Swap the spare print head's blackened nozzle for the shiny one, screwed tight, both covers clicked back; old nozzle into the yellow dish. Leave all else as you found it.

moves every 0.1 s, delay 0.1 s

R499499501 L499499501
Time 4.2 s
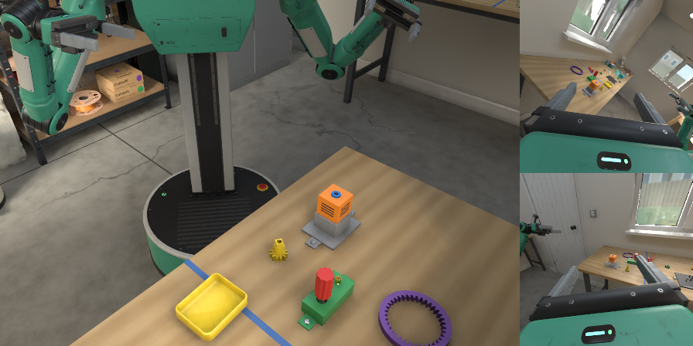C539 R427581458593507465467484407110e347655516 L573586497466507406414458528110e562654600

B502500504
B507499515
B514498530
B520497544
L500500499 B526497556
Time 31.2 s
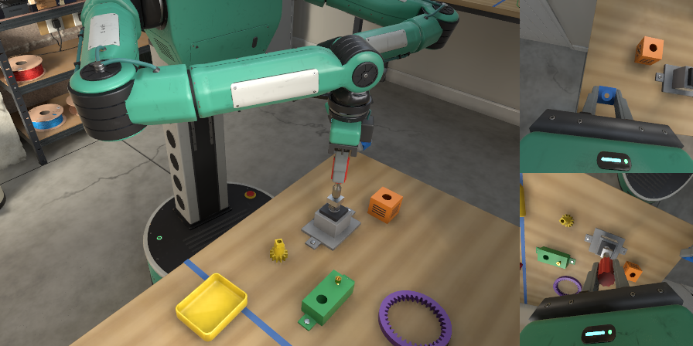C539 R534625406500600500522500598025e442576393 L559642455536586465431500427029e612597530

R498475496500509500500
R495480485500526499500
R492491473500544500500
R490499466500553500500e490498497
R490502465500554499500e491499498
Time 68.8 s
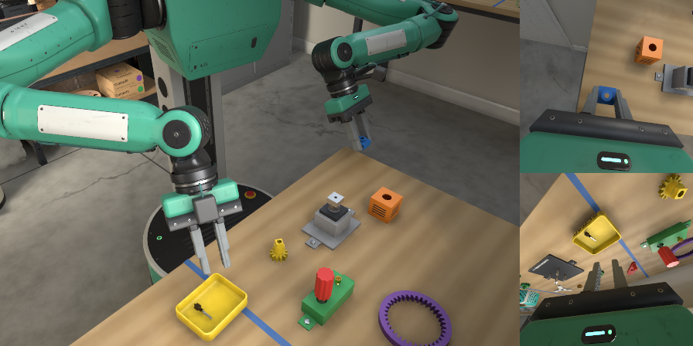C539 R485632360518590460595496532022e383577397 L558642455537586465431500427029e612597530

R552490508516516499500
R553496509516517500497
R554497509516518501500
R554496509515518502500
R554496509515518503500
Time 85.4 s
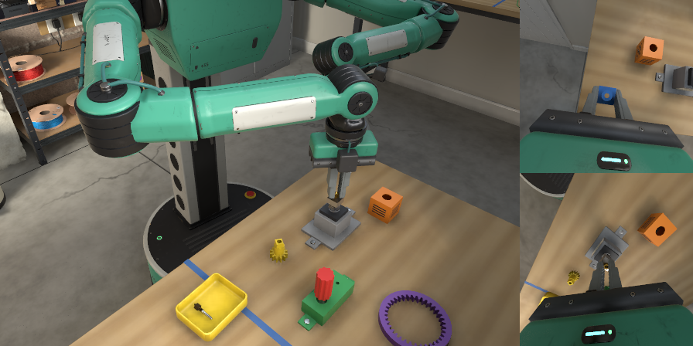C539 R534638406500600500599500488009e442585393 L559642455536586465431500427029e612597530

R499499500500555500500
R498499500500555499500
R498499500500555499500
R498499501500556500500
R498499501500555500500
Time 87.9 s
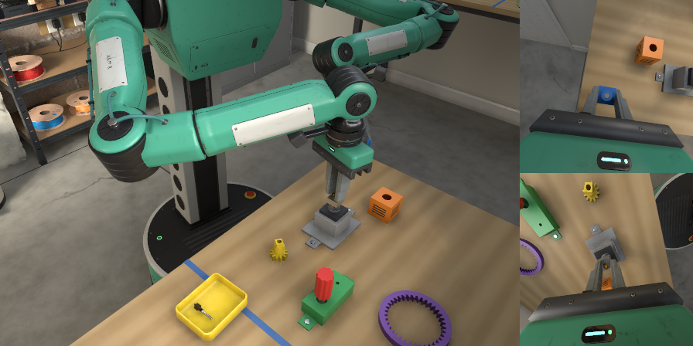C539 R534638406500600500449500586017e443600396 L559642455536586465431500427029e612597530

R500499500500491500500
R500499500500476500500
R499498501500462500500
R499498501500452500500
R499498500500447500500
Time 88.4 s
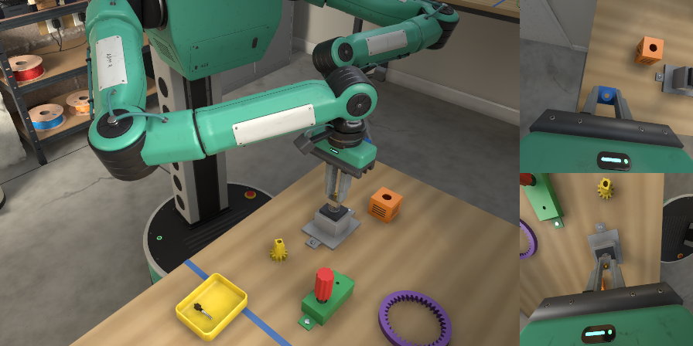C539 R534639406500600500425500566017e443598396 L559642455536586465431500427029e612597530

R499499500500446500500
R499499501500446500500
R499499501499445500500
R499499500499444500500
R499499500500445500500
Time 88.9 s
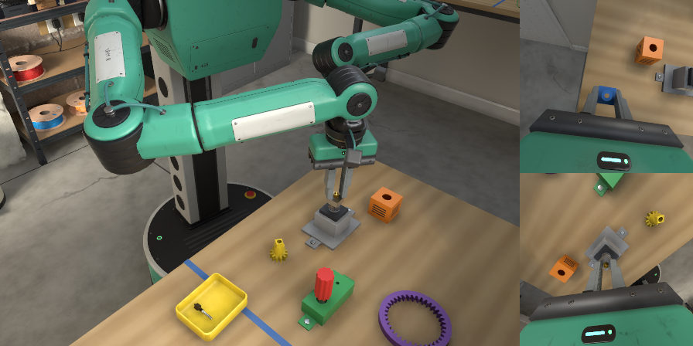C539 R534638406500600500406500466017e442593395 L559642455536586465431500427029e612597530

R500499501500445500500
R499499501500445500500
R499499501500444500500
R499499501500445500500
R500499501499445500500
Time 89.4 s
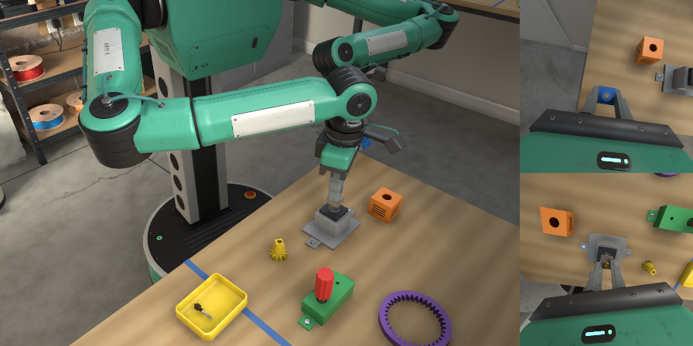C539 R534638406500600500479500402017e442590394 L559642455536586465431500427029e612597530

R499499500499445500500
R499499500500445500500
R499499501500445500500
R500499501500445500500
R500499501500445500500
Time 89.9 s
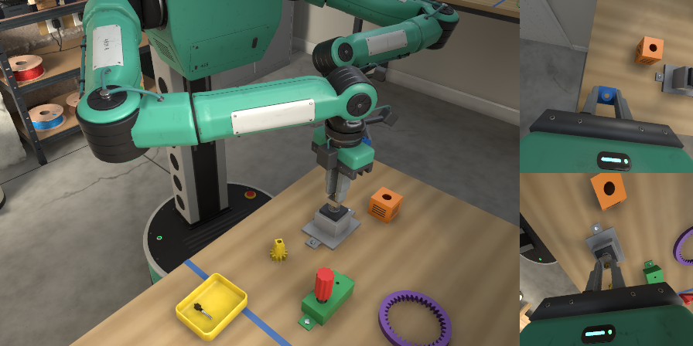C539 R534638406500600500571500429017e442587393 L559642455536586465431500427029e612597530

R499499501500445500500
R499499501499445500500
R499499501499445500500
R499499501500445500500
R499499500500445501500
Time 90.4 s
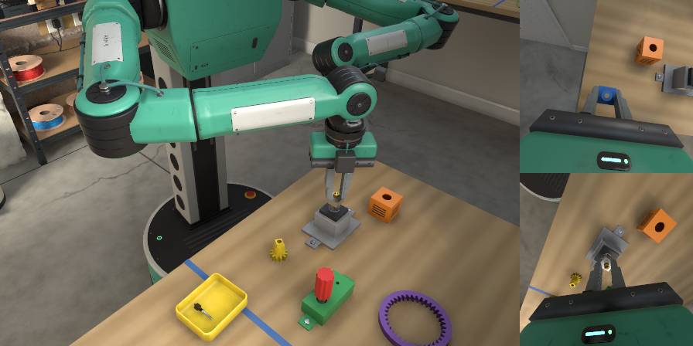C539 R534638406500600500599500511017e442585393 L559642455536586465431500427029e612597530

R499499500499445501500
R499499501499452500500
R499499501500465500500
R499499501500479500500
R500499500500490500500
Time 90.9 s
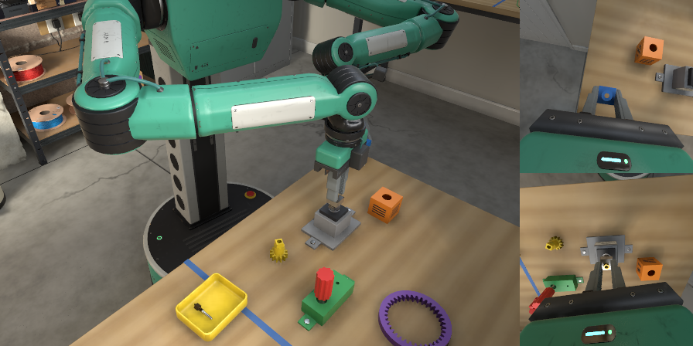C539 R534638406500600500556500583017e442583393 L559642455536586465431500427029e612597530

hold
hold
hold
R499499501500501500491
hold
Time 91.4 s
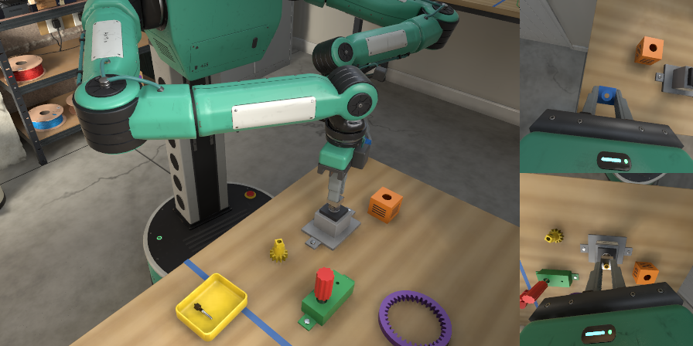C539 R534638406500600500548500588009e442583393 L559642455536586465431500427029e612597530

hold
hold
R499499501500508500497
R499499501500523500500
R499499501500538500500
R499499501500548500500
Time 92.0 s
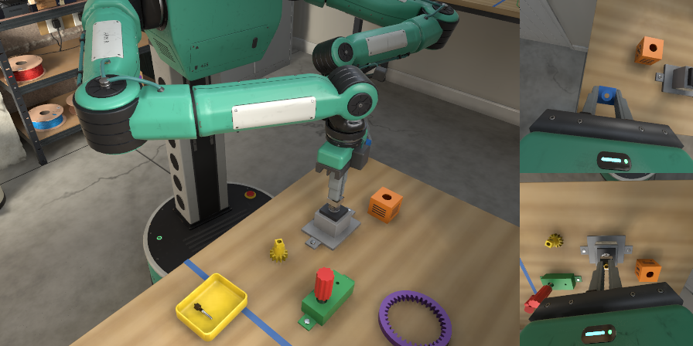C539 R534638406500600500566500575009e442583393 L559642455536586465431500427029e612597530

R499499501500553499500
R499499501500555499500
R499499501500556500500
R499499501501556500500
R499499501501555499500
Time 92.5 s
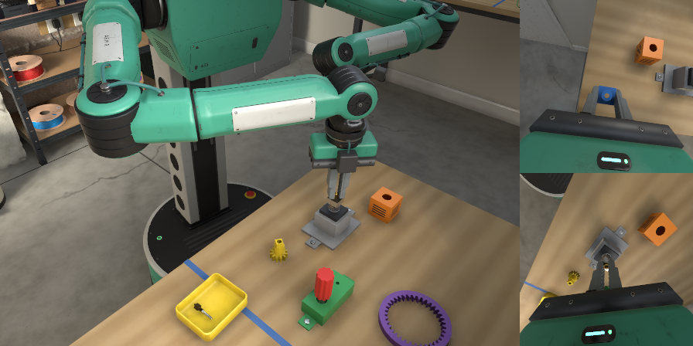C539 R534638406500600500599500488009e442586393 L559642455536586465431500427029e612597530

R499499501500555499500
R498499501500555500500
R498499501500555500500
R498499501500555500500
R498499501500555500500
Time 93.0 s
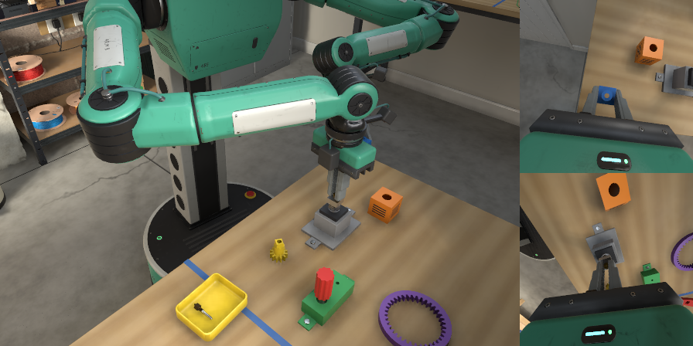C539 R535638406500600500553500415009e442588394 L559642455536586465431500427029e612597530

R498499501501555499500
R498499501500556499500
R498499501500556500500
R498499501501555500500
R498499501501555500500
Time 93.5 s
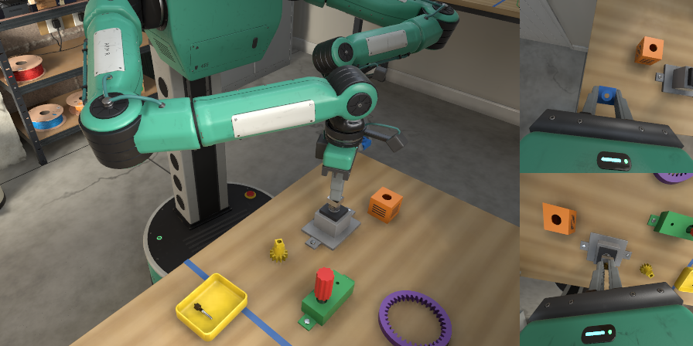C539 R535638406500600500447500415009e442592394 L559642455536586465431500427029e612597530

R498499501500555500500
R498500501500556500500
R498500502501555500500
R498500502501555500500
R499500502500555500500
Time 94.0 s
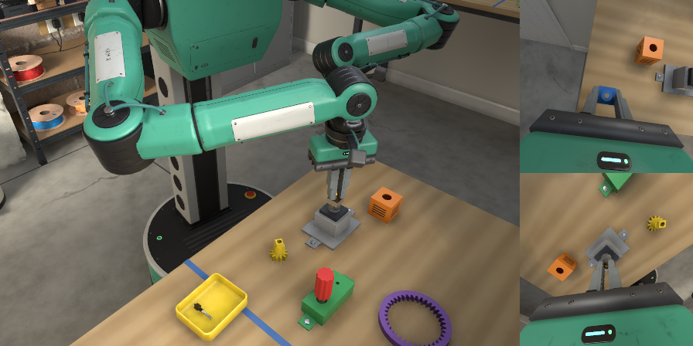C539 R534639406500600500401500488009e442595395 L559642455536586465431500427029e612597530

R499500502500555500500
R499500502501555500500
R499500501501548500500
R499500501501535500500
R499500501500521499500
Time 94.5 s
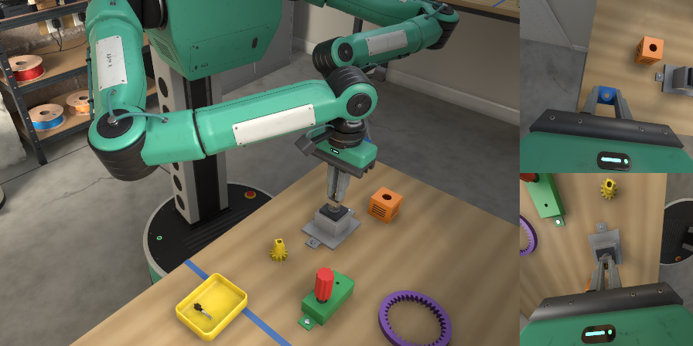C539 R534639406500600500438500578009e443599396 L559642455536586465431500427029e612597530

R499500501500509500500
R499500501500502500508
hold
R499499501
hold
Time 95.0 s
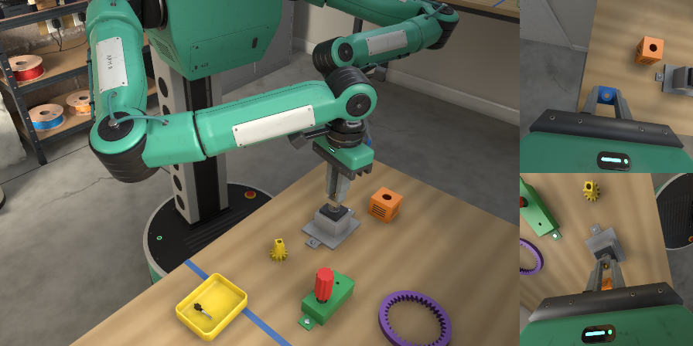C539 R534639406500600500448500586017e443600397 L559642455536586465431500427029e612597530

R499499501500492500500
R499499501500477500500
R499499501500462500500
R500499501500452500500
R500498500500447500500
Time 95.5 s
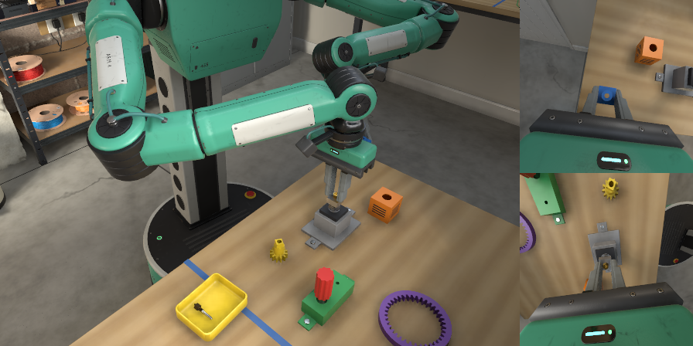C539 R534639407500600500414500551017e443598396 L559642455536586465431500427029e612597530

R499499500500446500500
R499499500500444500500
R499499501499445500500
R499498501499444500500
R499499501500445500500
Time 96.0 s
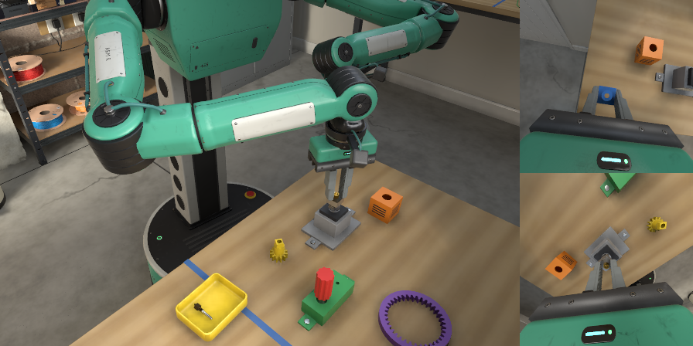C539 R534639406500600500406500465017e442594395 L559642455536586465431500427029e612597530

R499499500500445500500
R499499500500445500500
R499499501500445500500
R500499501500445500500
R499499501499445500500
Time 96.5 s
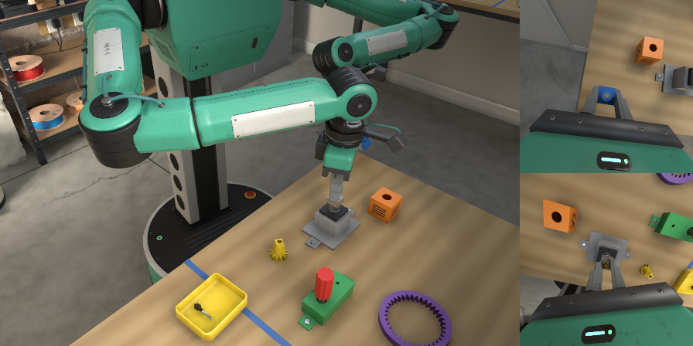C539 R534639406500600500488500401017e442590394 L559642455536586465431500427029e612597530

R499499501499444500500
R499499501500444500500
R500499501500445500500
R500499500500445500500
R499499501500445500500
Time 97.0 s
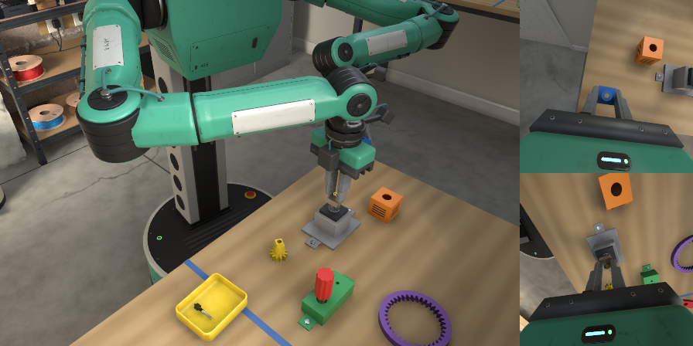C539 R534639406500600500577500436017e442587393 L559642455536586465431500427029e612597530

R499499501500445500500
R499499501499445500500
R499499500499445500500
R499499500500445500500
R499499501500445501500
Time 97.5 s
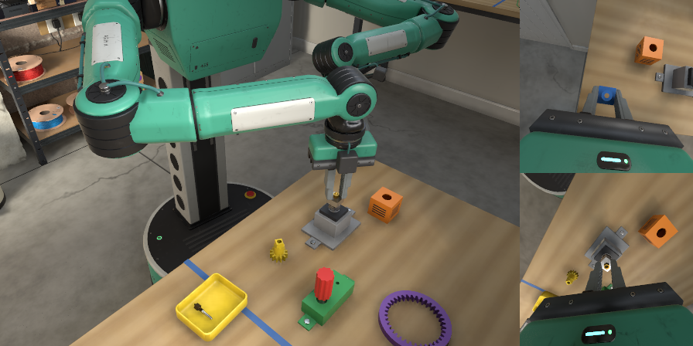C539 R534639406500600500598500520017e442585393 L559642455536586465431500427029e612597530

R499499501499444501500
R500499501499451500500
R499499501500465500500
R499499501500480500500
R499499500500491500500
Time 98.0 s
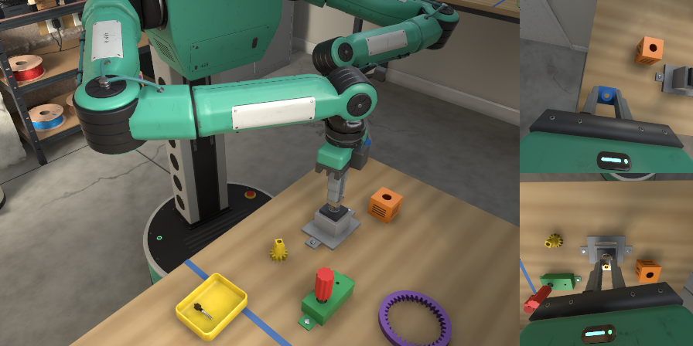C539 R534639406500600500550500586017e442583393 L559642455536586465431500427029e612597530

hold
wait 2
R500499501500500500491
hold
hold
R499499501
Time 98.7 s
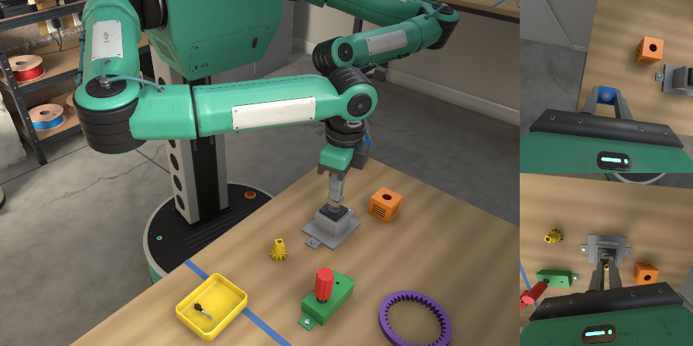C539 R534639406500600500548500588009e442583393 L559642455536586465431500427029e612597530

R499499501500509500500
R499499501500524500497
R499499501500539500500
R499499501500550500500
R499499501500556499500
